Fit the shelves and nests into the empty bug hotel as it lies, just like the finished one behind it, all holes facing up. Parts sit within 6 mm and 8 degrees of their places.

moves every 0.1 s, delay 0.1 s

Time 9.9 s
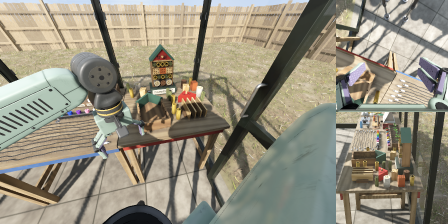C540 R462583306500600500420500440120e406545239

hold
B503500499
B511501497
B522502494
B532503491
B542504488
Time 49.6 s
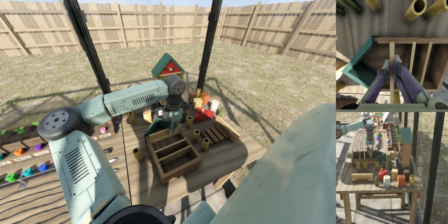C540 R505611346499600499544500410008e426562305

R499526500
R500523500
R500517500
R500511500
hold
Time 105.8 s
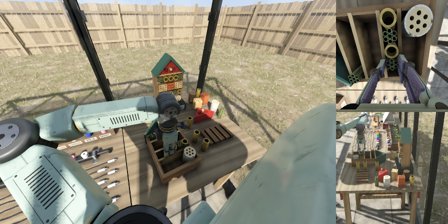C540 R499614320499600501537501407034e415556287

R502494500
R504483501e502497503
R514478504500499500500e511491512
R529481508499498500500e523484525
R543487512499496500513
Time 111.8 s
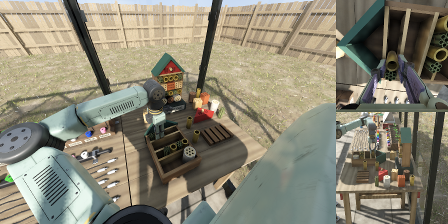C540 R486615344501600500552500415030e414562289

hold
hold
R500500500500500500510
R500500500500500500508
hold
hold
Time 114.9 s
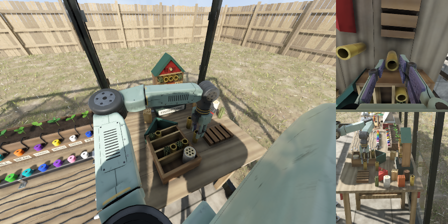C540 R539618347500600500544500410033e452556321

hold
hold
R500500500500500500495
hold
hold
R500486500e500497499
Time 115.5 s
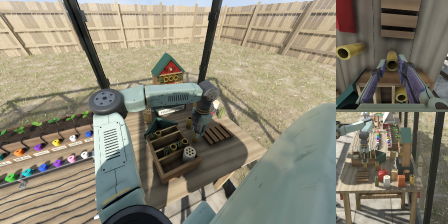C540 R539618347500600500544500410030e452556321

R500472500
R500463500
R499458499
R495457497
R489459493
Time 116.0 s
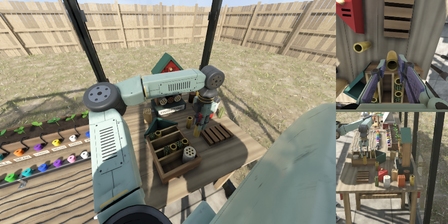C540 R538600347500600500544500410030e453550319

R476467484500501500500
R463477476500502500500
R453488471500502500500
R449497467499503500500e452510468
R446501466498503500500e452516465
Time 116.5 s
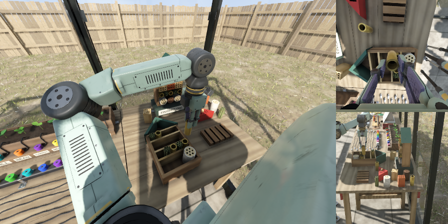C540 R520587336501600501542501409030e439544308

R445502465498503501500e453517460
R448501466499503501500e458508452
R454503470499503501500e464502448
R467510479e475506462
R482516489e486511481
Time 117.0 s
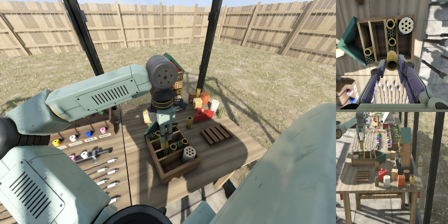C540 R494588318501600500537500407030e415550284

R494512496
hold
hold
R500500500
R500502500
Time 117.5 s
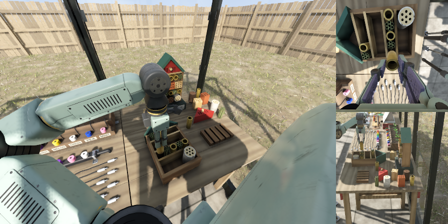C540 R491591316500600499537499407030e412552279

R500507500
R500514500
R500518500
R500521500
R500524500
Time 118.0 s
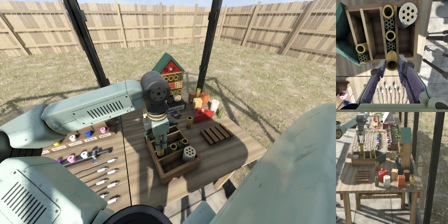C540 R491598316500600499537499407030e411555279

R500526500
R500526500
R500525500
R500521500
R500516500
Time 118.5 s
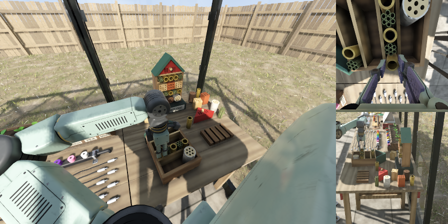C540 R491611316500600499537499407030e409561280

R500509500
hold
hold
R500500500500500499510
R500500500500500499508
hold
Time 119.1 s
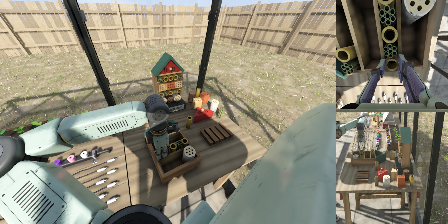C540 R491615316500600499537499407030e409563280

hold
R499494501
R498482503
R494476513500501500500
R488477528500503501500
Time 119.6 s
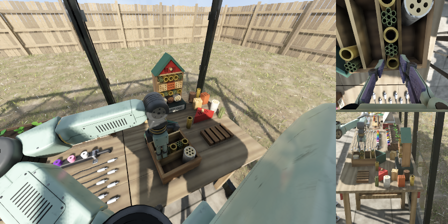C540 R491612317501600499537499407038e409562279

R483485541500504500531e506488505
R479493550500505500500e506487506
R478498553501506500500e507495511
R477500556501507501500e509503518
R478501556501508501500
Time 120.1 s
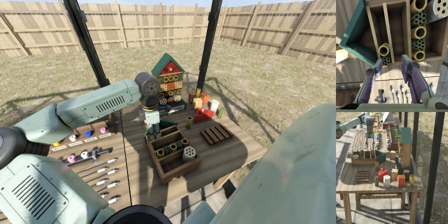C540 R481605339501600499529499404051e412558283

R479501557501508500500
R481500556501507500500
R483500557502506501500
R485501557502506501500
R485501557502506501500
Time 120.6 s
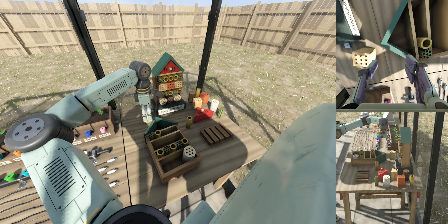C540 R470604369501600499516499401069e420560296

R488505547501504501500
R493511530501502501500
R496513516
R498508506
hold
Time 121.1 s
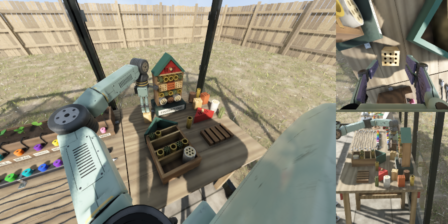C540 R464608390500600499510499400069e430562308

hold
R501509500501501500500
R501518501
R501522501
R501518500500500500479
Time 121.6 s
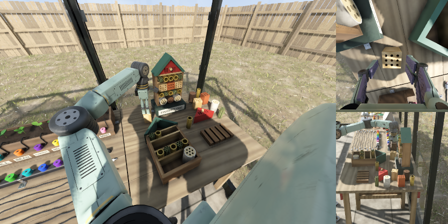C540 R464612391500600500509500400069e429564308

R500511499
R500505500
hold
hold
hold
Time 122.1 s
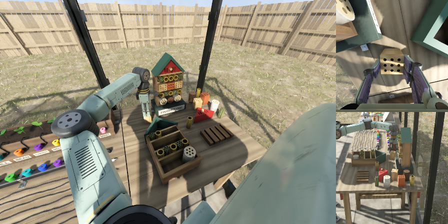C540 R465618391500600500509500400054e429567308

hold
R500500500500500500493
hold
hold
R500487500
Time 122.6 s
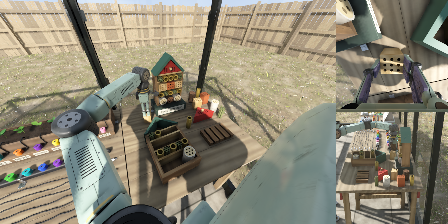C540 R465618391500600500509500400053e429567308

R500472500500500500504
R500462500
R500458499
R502457495
R504460489500503500500
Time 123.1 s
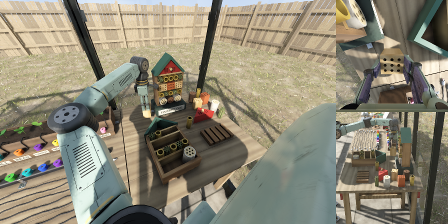C540 R465603390500600500509500400053e431559308

R509467475500511500500
R514475461500520500500
R517486452500527500500e480488474
R519496447499532500500e479491472
R520500445499535500500e480498475
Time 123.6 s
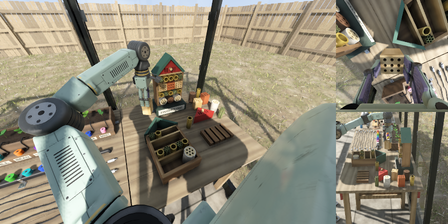C540 R469587378500600502488502401053e426551299

R521501446499536499500
R520501447498535499500e485503481
R520501446498535500500e488494478
R520501447499531500500e490496481
R519502450499526499500e491504487
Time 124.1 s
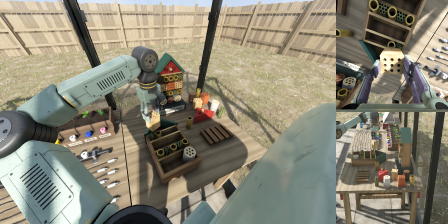C540 R482587345500600501425501433053e416550286

R513509465499517499500
R507515482499508499500
R503512493
R501504498
hold
